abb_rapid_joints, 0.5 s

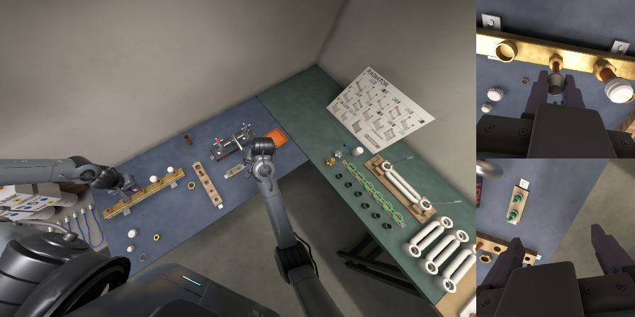R joints 19 -9 -37 84 17 -106 22, 462 33 231, 0 0 -100, 0 -100 0, 94. L joints -6 97 -60 108 -24 -9 152, 167 546 145, 0 0 -100, 81 -58 0, 23. Torso joints 637. Base. Head 22 69. Camera 212 21 944, 34 14 -93, 37 -93 0
T_ROB_R: MoveAbsJ [19.4,-9.4,-37.4,84.1,16.9,-105.7,21.9], vmax, fine, tool0;
T_ROB_R: g_MoveTo 94.0;
T_ROB_L: MoveAbsJ [-6.1,96.9,-60.2,107.6,-23.7,-9.0,152.0], vmax, fine, tool0;
T_ROB_L: g_MoveTo 22.6;
Set_torso [637.2];
Set_base [0.0,0.0,0.0];
Set_head [21.9,68.7];

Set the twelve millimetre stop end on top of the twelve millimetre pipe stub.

T_ROB_R: MoveAbsJ [19.3,-9.4,-37.4,84.1,16.9,-105.7,21.9], vmax, fine, tool0;
T_ROB_L: MoveAbsJ [-6.2,94.9,-60.0,105.9,-24.0,-9.4,151.1], vmax, fine, tool0;
T_ROB_L: g_MoveTo 0.0;
Set_head [22.0,68.7];
